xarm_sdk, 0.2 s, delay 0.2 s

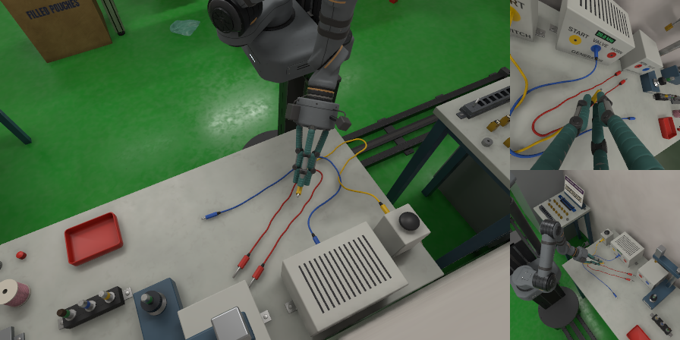R 183 462 102, 46 56 -69, 43 54 73, 15. Base. Camera 425 791 815, -18 -49 -86, -92 40 -4
arm.set_servo_cartesian([183.4, 461.8, 102.0, 133.4, 0.3, 141.0])
arm.set_gripper_position(101)
base.move(0.0, 0.0, 0.0)

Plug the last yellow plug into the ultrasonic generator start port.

arm.set_servo_cartesian([171.7, 494.9, 101.0, 133.6, -0.1, 158.2])
arm.set_gripper_position(2)
base.move(0.1, 0.0, 0.0)
